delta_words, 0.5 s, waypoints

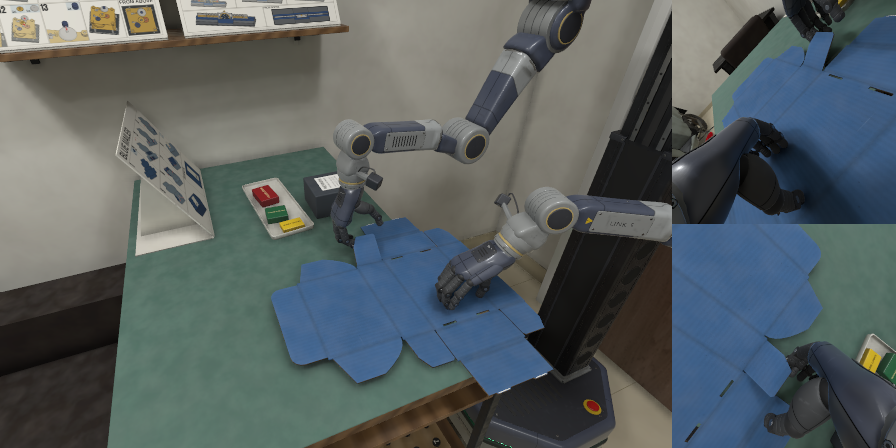R 61 531 725, 54 81 22, -75 59 -30, 61, tips 15 9 124, 21 86 125, 4 85 125, -12 85 122, -28 87 109. L 248 569 556, -3 100 0, 99 3 11, 61, tips 15 -8 124, 21 -84 125, 4 -84 125, -12 -85 122, -27 -87 109. Base. Camera 1387, -1 57 82, 100 2 0

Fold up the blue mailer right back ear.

R right 18 up 23 near 41 tipaway 0 close 1t500500500i501498501m500500500r500500500l500500500 L right 3 down 7 tipaway 1 tipright 4 close 1t501499500i500499500m500499501r500500500l500500500 B500500500
